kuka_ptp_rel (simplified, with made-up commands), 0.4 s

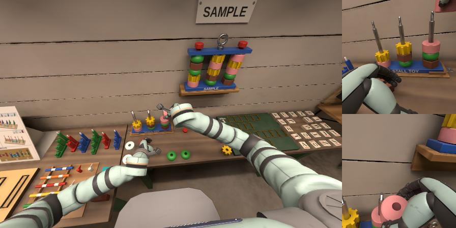R joints 44 27 -47 118 48 -116 148, 481 -37 207, 32 48 -82, 83 -55 0, 44, tips 13 10 105, 18 66 105, 3 67 105. L joints 21 31 -59 123 17 -98 145, 379 54 73, 30 -49 -82, -85 -52 0, 61, tips 13 -3 105, 17 -76 106, 4 -76 105. Torso joints 353. Base. Head -6 46. Camera 90 -8 633, 67 -7 -74, -10 -99 0

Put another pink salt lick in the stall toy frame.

R: PTP_REL {A1 10.30, A2 -12.03, A3 -2.55, A4 -17.86, A5 -2.22, A6 2.13, A7 0.58}
R: GRIP(29.4)
L: PTP_REL {A1 -0.09, A2 -7.54, A3 -8.43, A4 -3.71, A5 -5.95, A6 -0.93, A7 0.61}
